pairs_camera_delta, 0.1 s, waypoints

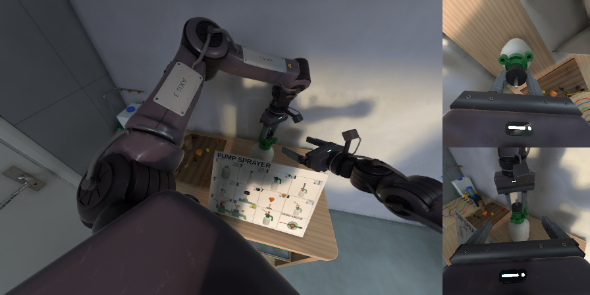R 277 -8 532, -41 -37 83, 90 -33 29, 110. L 215 -63 669, -2 64 77, -86 38 -34, 42. Base. Head 48 48. Camera 712, 0 -67 -75

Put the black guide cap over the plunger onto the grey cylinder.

R: position x=+1 y=-1 z=+1 rotation rx=-0.1 ry=-0.4 rz=+0.8 | L: position x=-1 y=+5 z=+6 rotation rx=+0.0 ry=+4.3 rz=+4.9 grip=-7 | base forward=+0 left=+0 turn_left=+0.0 | head pan=-0.1 tilt=+0.0
